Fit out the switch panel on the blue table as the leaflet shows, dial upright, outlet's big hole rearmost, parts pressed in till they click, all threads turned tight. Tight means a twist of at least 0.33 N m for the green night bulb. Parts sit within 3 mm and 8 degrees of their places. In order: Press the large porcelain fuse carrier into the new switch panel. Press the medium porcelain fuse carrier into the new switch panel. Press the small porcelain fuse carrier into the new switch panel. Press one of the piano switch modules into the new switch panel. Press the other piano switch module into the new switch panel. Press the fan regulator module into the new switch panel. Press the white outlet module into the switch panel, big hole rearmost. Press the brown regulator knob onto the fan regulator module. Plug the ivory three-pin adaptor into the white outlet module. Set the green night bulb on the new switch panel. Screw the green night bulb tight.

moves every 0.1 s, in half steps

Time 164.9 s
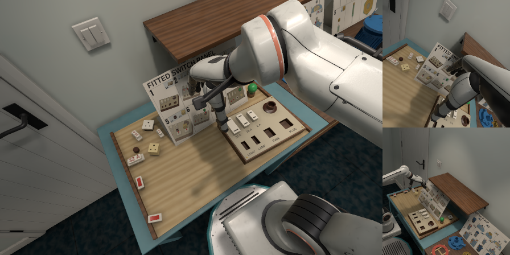C559 R502602327499600500450500587136t521485675i530648677m506649678r482650673l460647646e591555226

hold
hold
Ri501500500m501500500r500485502l500497502
Ri503500500m502500500r501441491l502469509
Ri503500500m503500500r502417458l509424494
Rr503432425l510415454
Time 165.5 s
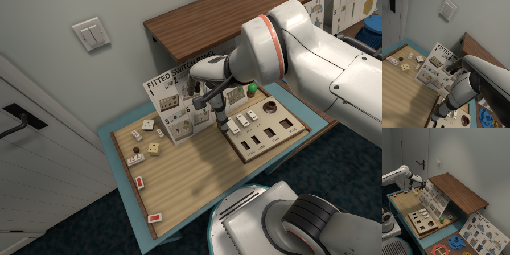C559 R502602327499600500450500587136t521485675i533648677m508649678r484571644l467585649e591555226

Rr502471436l506448436
Rr501495468l501487452
Rr501500493l500502483
Rr501500497l501500495
Rl501500497 B497504499
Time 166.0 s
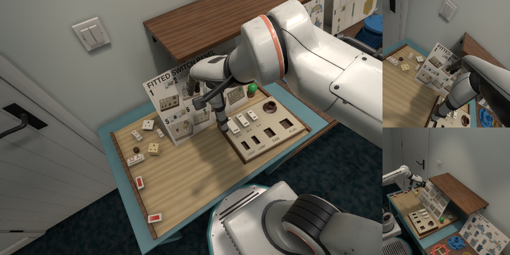C559 R501602327499600500450500587136t521484675i533648677m509649678r486557595l469554589e591555226

Rl501500497 B489513497
B479525494
R500498494i501500500l500501498 B471536491
B467542489
B466542489
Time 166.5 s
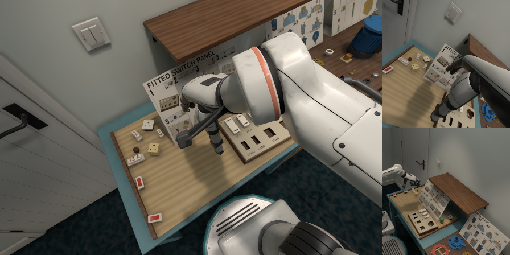C559 R497602312499600500453500588136t521484675i534648677m509649678r486557594l470555585e583555208

B470538490
B477529493
B486518496
hold
hold
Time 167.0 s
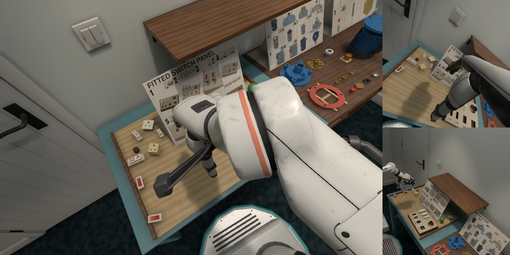C559 R492602298499600500455499589136t521484675i534648677m509649678r486557594l470555585e576555192

hold
hold
hold
hold
R483504504t500502501i500495501m500498500
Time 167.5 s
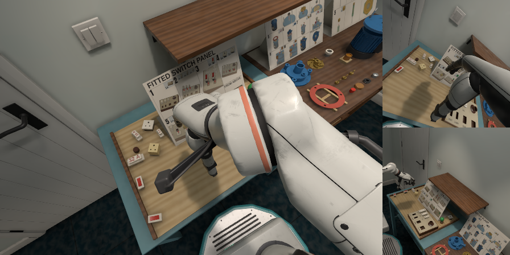C559 R492602298499600500455500589136t521484675i534648677m509649678r486557594l470555585e576555192

R463510508t500507501i500490501m500493500
R443522513t500511501i500486500m500488500
R432534517t500513501i500489500m500488500
R424550517502502500500t500512500i500489500m500488500
R417562520t500512500i500487500m500488500
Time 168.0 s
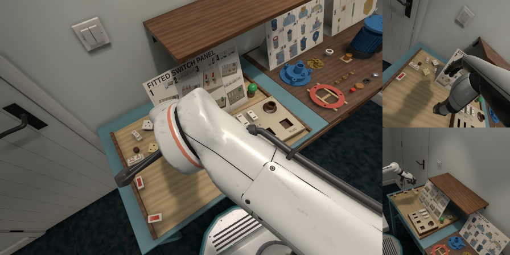C559 R474611302500600500456500590106t521502677i534628678m509632678r486557594l470555585e571551204

R416570517t500511500i500488500m500488500
R420572516503502505500t500512500i500495500m500488500
R424574517t500499500m501500500
R422578517t500507500i500494500m500497500r499500499l501500498
R422578517t500501500i500498500m500497500r499500500l501500500
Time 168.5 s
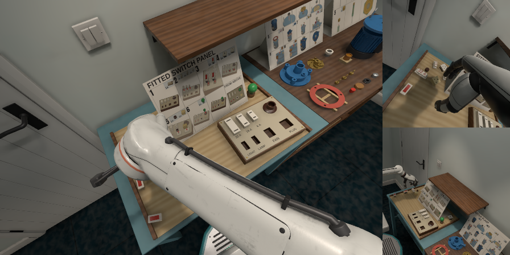C559 R452631307500600501457499590084t521513677i534616678m509621678r486557593l470555584e556547219

R424576517503502503500t500504500i500498500
R424574517t500506500i500497500m500497500l500501500
R424572517t501518499i499491500m500492499r500501497l500501497
R435564516t500502500i500499500m500498500r500501500l501500500
R448552512t500495500i500504500m500501500r500500501l500499501
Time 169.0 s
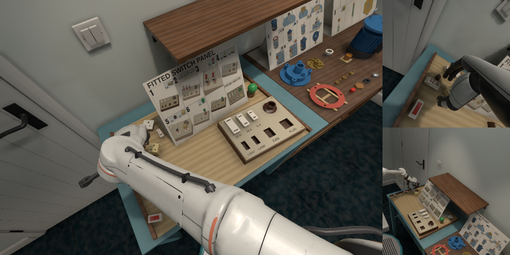C559 R432651312500600501457499590068t522523677i533612678m509614678r486557592l470556584e535550232

R463534508503502505500
R476522507t500496500
R489510504l501500500
R495504503
hold
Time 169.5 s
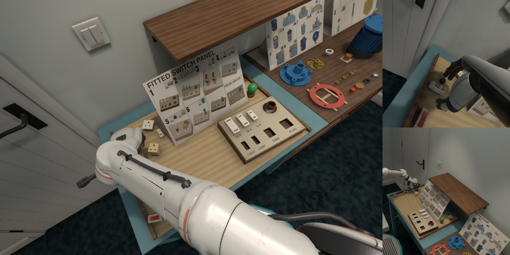C559 R427656313499600502458497591078t522517677i534616678m509616678r486557594l470555584e528552236

hold
R502498499
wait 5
R504496501
hold
R504496499
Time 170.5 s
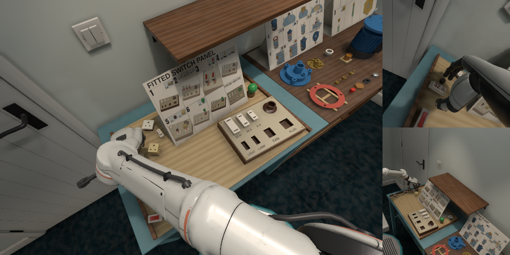C559 R427655313498600503458497591078t522517677i534616678m509616678r486557594l470555584e528552235

hold
hold
R496506499t500503500i500497500m500497500
R492516500t500509500i500492500m500492500
R492526500t500512500i500488500m500488500
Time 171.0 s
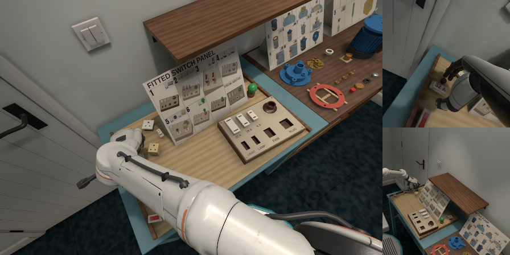C559 R426657313499600503458497591071t522520677i534613678m509613678r486557594l470555584e527553236

R496528501t500511500i500488500m500488500
R500522500500502500500t500510500i500488500m500488500
R502512499t500509500i500488500m500489500
R502504499502500500500t500509500i500494500m500495500
Rt500504500i500496500m500496500
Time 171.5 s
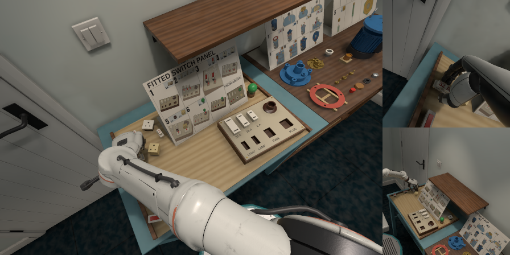C559 R425663313499600503459497591036t522537677i534594678m509595678r486557594l470555584e524554237

Rt499500500m500499500
Rt500505498i500495499m500496499r500500499l500500499
Rt500503500i500497500m500498500r500500501l501500500
Rt500504500i500495500m500496500l500500501
Ri500496500m500496500r500500501l500500501
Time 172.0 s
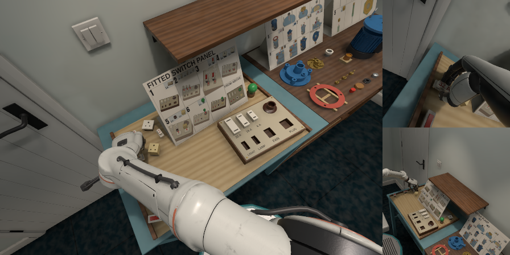C559 R425663313499600503459497591027t522541677i534589678m509591678r486557594l470555585e524554237

Rt500504500i500495500m500495500
Rt500504500i500499500m500496500
Rt500504500i500501500m500496500
Rt500502500i500498500m500499500
Rt501514496i499491498m500494497r500501497l501501497
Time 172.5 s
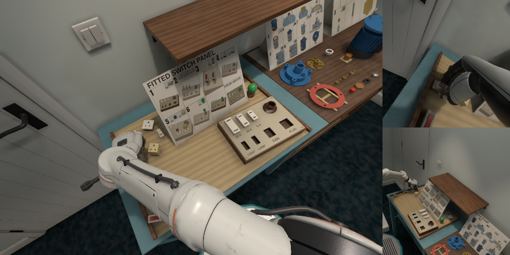C559 R425662313499600503459497591020t522545677i534587678m509586678r486557594l469555585e524554237

Rt502525491i498486495m499488494r500500496l501501496
Rt503532488i497484494m499485493r500500496
Rr500500496l501501496
Ri497483494m499484493r500500496
Rr500501496l501501497
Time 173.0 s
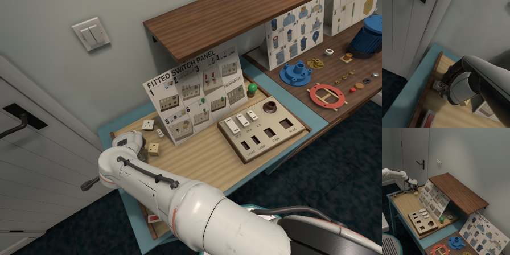C559 R425663313499600503459497591016t522548676i534584678m509585677r486557588l470557579e524554237

Rr500501496l500501497
R502494500
R504484499t503531488r500501496l500501497
R507470497
R514452493500496500500r500501497l500501497
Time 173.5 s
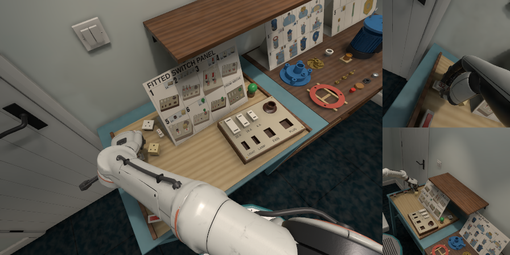C559 R425660313499600503459497591016t522548676i534584678m509585677r486559582l469559575e526553237

R527438490498492500500r499502498
R554430488498480500500
R576432489496470499500
R581450494496468499500r500501499
R578470500497470497500
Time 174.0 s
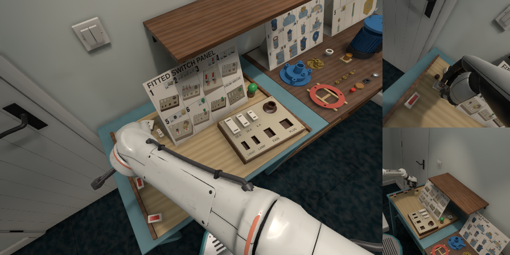C559 R440644310499600502441498581016t522548676i534584678m509585677r486560580l469559573e544548228

R575480503497470497500
R572484507497470497500
R572490509497470497500
R570494510495472497500
R569496512495470497500
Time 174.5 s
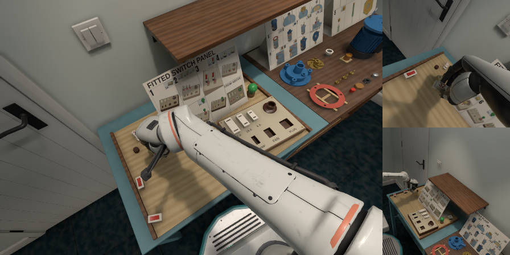C559 R459640312501600500421501561016t522548676i534584678m509585677r486561580l469559573e553547221

R571498514497468497500
R572498517497466497500
R577498520497464497500
R584498526497460495500
R592500530497454495500
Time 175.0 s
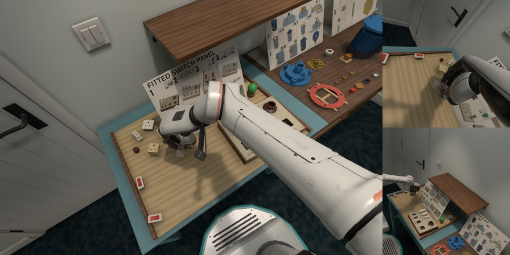C559 R479640317503600500405503532016t522548676i534584678m509585677r486561580l469559573e553547222

R600502536496450493500
R605502543496448493500
R609502550496448493500
R607502554496450493500
R603504559498454491500
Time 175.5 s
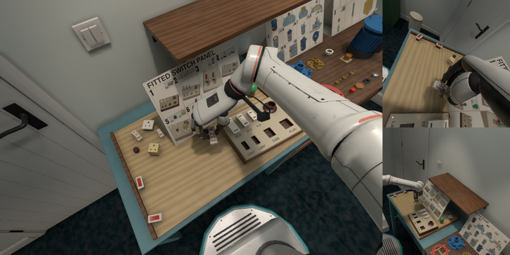C559 R507640328506600502402507484016t522548676i534584678m509585677r486561580l469559573e551549239

R596508564498458491500
R580514562497466493500
R559520555497476495500
R535524537499484496500
R518526521499492496500
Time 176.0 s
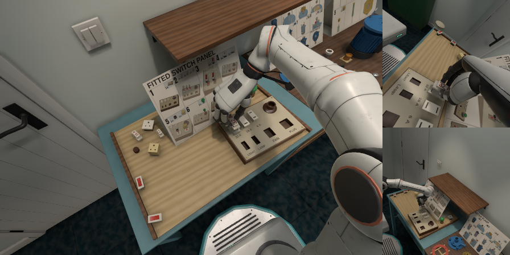C559 R526643343508600504410509458016t522548676i534584678m509585677r486561580l469559573e552556259

R506520508
R501510502
R500502498
hold
hold
hold
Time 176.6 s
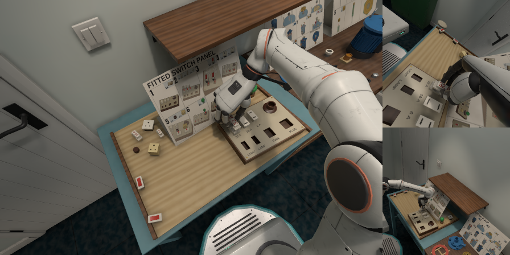C559 R527647345509599504411510456016t522548676i534584678m509585677r486561580l469559573e552557261

hold
hold
hold
R499498498
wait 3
R502500500500498498500
R501504502499498498500
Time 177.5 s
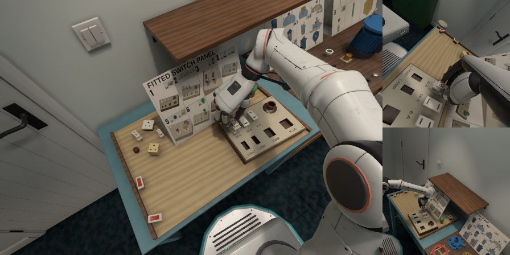C559 R527647345510599504411511455016t522548676i534584678m509585677r486561580l469559573e552557261

R500504502
R500504500
R501502494
R502504492
R500500492
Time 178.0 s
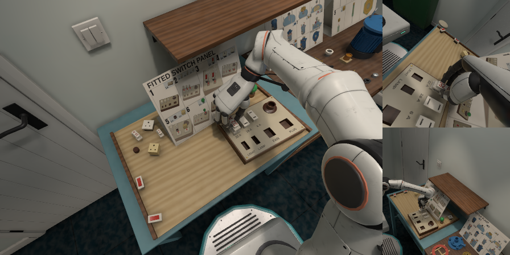C559 R527648344511599504411511455015t522548676i534584678m508585677r486561580l469559573e552557262

R495500495
R493500494497500503500
R493502494496500507500
R500502498493500511500m500486494
R508502502492500515500
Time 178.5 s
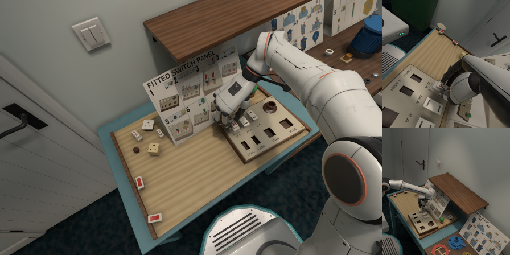C559 R526649344505600501411505455016t522547676i534584678m509584677r486561580l469559573e552558263

R510506502492500515500
R508510502493500511500
R504508499496500507500
R502506499
hold
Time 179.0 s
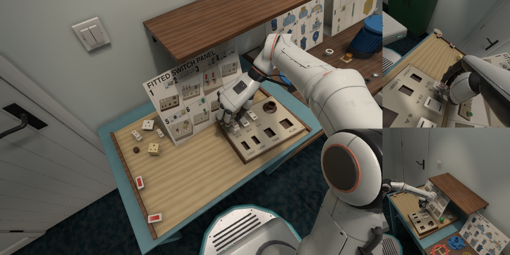C559 R527649345497600498411497455015t522547676i534584678m510584677r486561580l469559573e554560266

hold
R500510498
R500514498498498500500
R500518498
R500522498
R501524496
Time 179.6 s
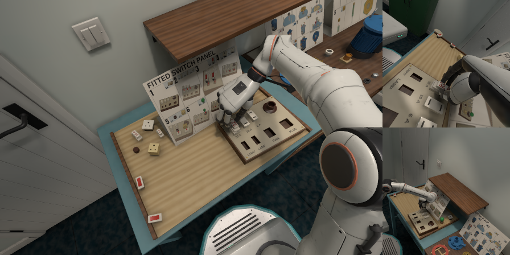C559 R527651345497600497411497455015t522547676i534584678m510584677r486561580l469559573e554561267

R501524496
hold
R502524499
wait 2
R500514498
R500504498t502524492i498488496m499490496
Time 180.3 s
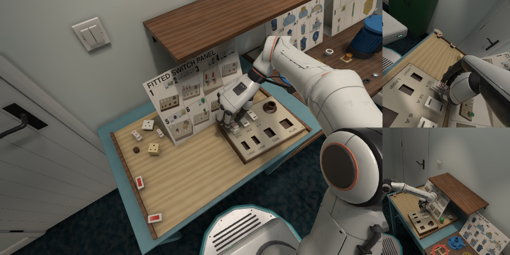C559 R527651345497600498411496455015t522547676i534584678m510584677r486561580l469559573e555561267

R500502498t501508498i499496499m500496499
R500500498t500499500i500501500m500500499
Rt500499500m500501500
Rt500499500i500502500m500502500
Rt500498500i500502500m500502500
R500498498m500502500
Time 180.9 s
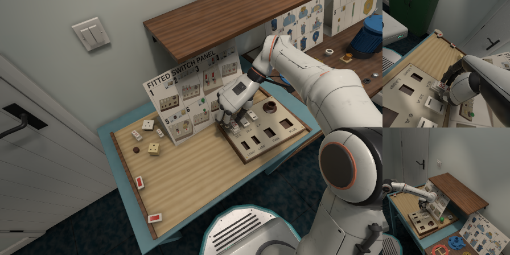C559 R527651345498600497411497454021t522544676i534587678m510587677r486561580l469559573e554561267

R500486498
R499474496i500501500r500500501l500500501
R494470482500504500500i500502500m500501500r500498506l500500504
R485474466500510500500i500503500m500502501r500498505l501497507
R469480450500522500500r500496506l501498504
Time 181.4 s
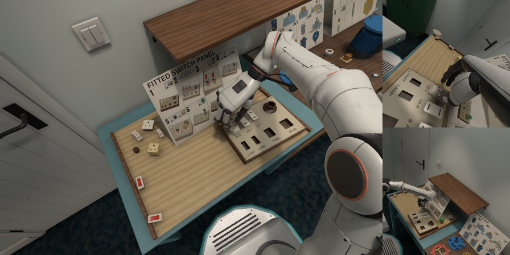C559 R525646341498600497410497458025t522543676i534589678m510589677r486559585l469558577e554558262

R451488437500536500500m499502501r500497505l501497505
R436494432500548500500t499500500r500498505l501499506
R429498436502554500500l501499505
R426498446501556502500r500500503
R425498454501558502500r500501502
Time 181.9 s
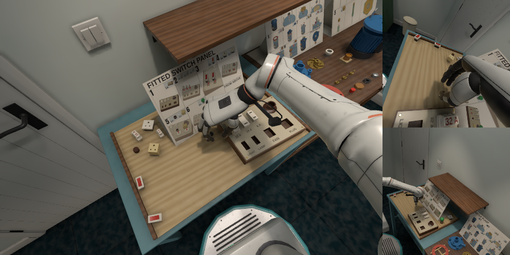C559 R510645327498600498400498495026t521543676i534590678m509590678r486556591l470555584e552548235

R425500462503558503500r500501502
R428500467503556503500
R435498472503552503500
R443498479503548503500
R448500484503542503500
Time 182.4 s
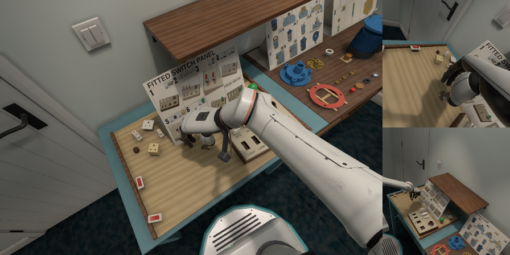C559 R490645318497600499413498549026t521543676i534590678m509590678r486557593l470555584e555547215

R456498488503536503500
R461498491503532503500
R461498493503530503500
R460498495502528500500
R464500496502526500500
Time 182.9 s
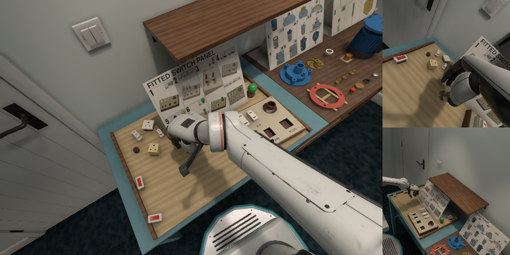C559 R479645316496600501431497572026t521543676i534590678m509590678r486557593l470555584e559548212

R466500496502526500500
R466498496502526500500
R463498500502528500500
R463500502501530502500
R460502503501532502500
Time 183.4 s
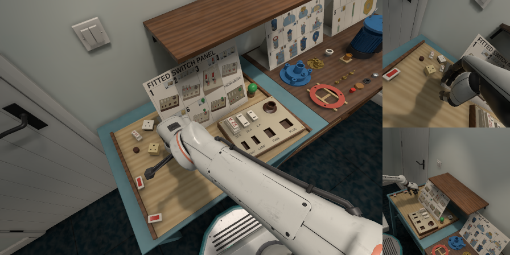C559 R469645315496600502454496589026t521543676i534590678m509590678r486557593l470555584e557547217

R458500505500532500500
R448500511500540500500
R437502516502550500500
R429506520502556500500
R426508526502558500500
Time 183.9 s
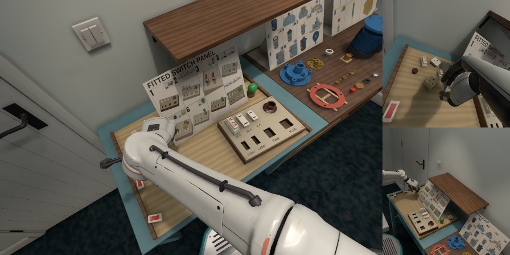C559 R455646318497600504489496599026t521543676i534590678m509590678r486557593l470555584e542548229

R427510530502558500500
R428514535500556500500
R430516537500552500500
R434518538500548500500
R439518539500544500500
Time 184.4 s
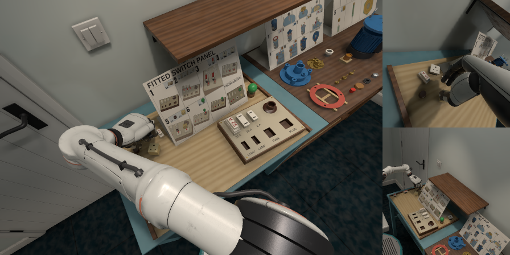C559 R434649329499600506545495589026t521543676i534590678m509590678r486557593l470555584e511562244

R448520539500538500500
R454520537500532500500
R464520533500526500500
R476516525500518502500
R488510518500508502500
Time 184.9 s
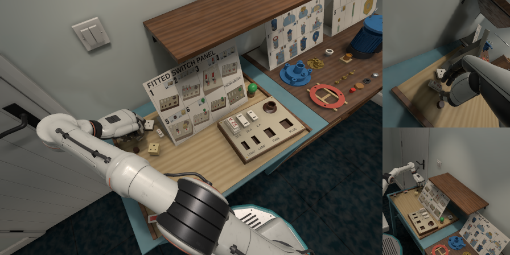C559 R422654337502600506567495574026t521543676i534590678m509590678r486557593l470555584e492583256

R496504509500504502500
hold
R502498500
hold
R502498500
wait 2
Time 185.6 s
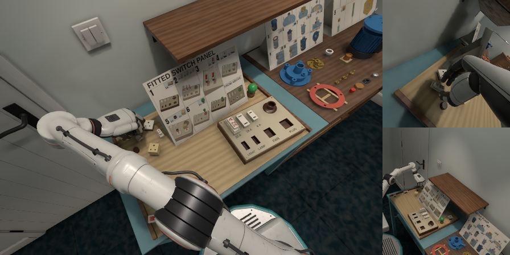C559 R421655339501600506570495572026t521543676i534590678m509590678r486557593l470555584e490585257

hold
hold
hold
R504496499
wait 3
R500506508498498500500t500499501
R498514518
